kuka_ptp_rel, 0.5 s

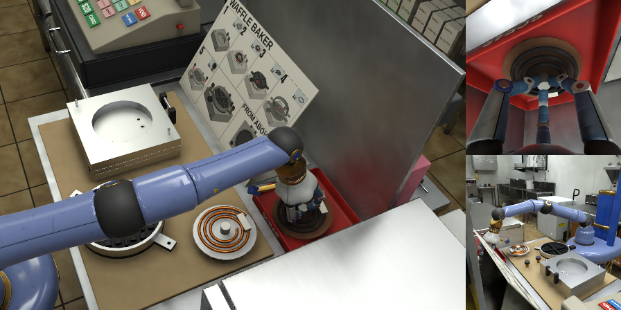R joints 26 66 52 43 -53 65 -27, 770 -110 37, 35 -6 -94, 76 60 25, 15, tips 0 -14 144, 12 9 145, -14 8 146. Torso joints 480. Base. Camera 256 -578 938, 37 56 -74, 88 -46 8

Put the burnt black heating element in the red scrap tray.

PTP_REL {A1 0.17, A2 -0.25, A3 -0.01, A4 0.36, A5 0.09, A6 -0.05, A7 0.09}
GRIP(8.9)
SET_thumb({thumb_x 0.0, thumb_y -26.5, thumb_z 15.7})
SET_index({index_x 33.6, index_y 24.0, index_z 32.0})
SET_middle({middle_x -36.8, middle_y 20.5, middle_z 33.8})
